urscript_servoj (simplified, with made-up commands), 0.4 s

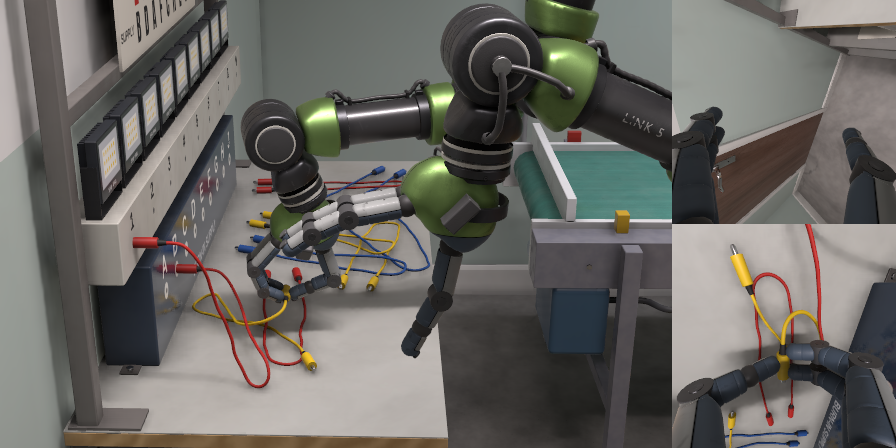R joints -12 8 78 -3 -111 4, 498 -152 56, 28 -4 -96, 95 17 27, 5, tips 0 -12 127, 12 11 130, -12 10 130. L joints 6 -26 140 0 -109 0, 389 252 261, 71 7 -70, -70 -7 -71, 126, tips 0 75 145, 12 -74 147, -12 -74 147. Torso joints 733. Base. Camera 367 1064 645, 5 -93 -37, -100 -4 -2
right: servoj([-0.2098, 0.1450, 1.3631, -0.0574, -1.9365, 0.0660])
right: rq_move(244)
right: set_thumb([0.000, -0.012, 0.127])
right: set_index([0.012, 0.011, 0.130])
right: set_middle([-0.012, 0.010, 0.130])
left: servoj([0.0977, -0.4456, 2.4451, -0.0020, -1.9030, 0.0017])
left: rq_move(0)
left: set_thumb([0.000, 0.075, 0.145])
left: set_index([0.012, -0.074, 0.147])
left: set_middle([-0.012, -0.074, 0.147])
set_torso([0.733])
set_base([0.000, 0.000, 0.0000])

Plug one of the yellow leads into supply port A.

right: servoj([-0.2846, 0.2488, 1.2458, -0.4469, -1.8743, -0.5968])
right: rq_move(255)
right: set_thumb([0.000, 0.001, 0.119])
right: set_index([0.012, -0.002, 0.123])
right: set_middle([-0.012, -0.001, 0.123])
left: servoj([0.0983, -0.4453, 2.4451, -0.0014, -1.9039, 0.0011])
